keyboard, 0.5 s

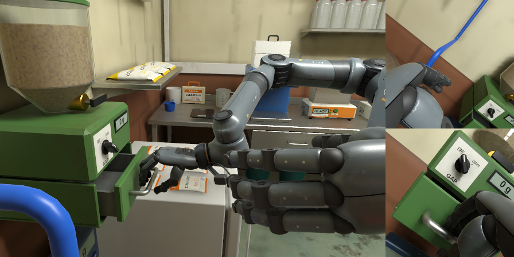R -97 347 557, -57 82 5, -82 -57 8, 22, tips 17 26 123, 25 66 124, 6 64 125, -14 63 121. L 97 114 240, -42 31 85, 88 -7 46, 96, tips 17 13 122, 29 -106 124, 6 -107 125, -18 -107 121. Camera 1421, 1 33 94, 100 -2 0

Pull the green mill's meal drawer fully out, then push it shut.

R> a2 f2 x14 thumb 0 5 0 index -1 -7 0 middle 0 -8 0 ring 0 -4 -1
